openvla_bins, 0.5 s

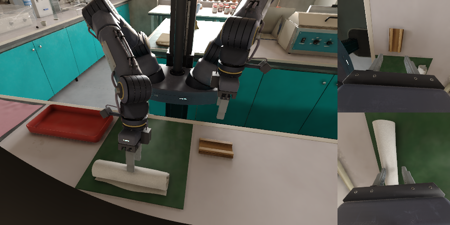R -103 147 550, -8 92 38, 19 -36 91, 45. L 162 -13 579, -3 79 61, -20 60 -78, 61. Base. Camera 1365, 3 -79 -61

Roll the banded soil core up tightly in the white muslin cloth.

124 143 115 128 128 128 104 128 128 128 128 128 128 141 128 128 128
